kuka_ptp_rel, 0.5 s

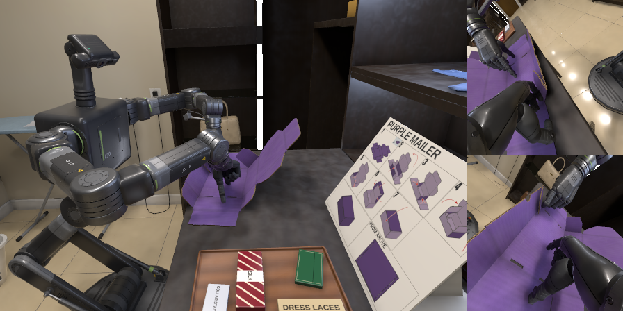R joints 91 40 -82 94 104 -62 -42, 511 -82 15, 15 -1 -99, 0 100 -1, 71, tips 15 -12 123, 16 103 125, 6 43 75, -10 40 66, -21 39 60. L joints 97 51 -87 113 101 -67 -20, 417 134 12, -2 16 -99, -16 97 17, 27, tips 16 -17 107, 16 -75 108, 6 -44 75, -10 -41 66, -21 -39 60. Torso joints 229. Base. Camera 665 -903 484, -14 91 -39, 99 13 -4

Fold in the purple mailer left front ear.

R: PTP_REL {A1 0.02, A2 0.00, A3 0.00, A4 0.04, A5 -0.02, A6 0.00, A7 0.05}
R: GRIP(55.9)
L: PTP_REL {A1 0.51, A2 4.41, A3 1.21, A4 -3.50, A5 0.76, A6 -1.91, A7 0.02}
L: GRIP(28.4)
L: SET_index({index_x 0.1, index_y -1.1, index_z 0.1})
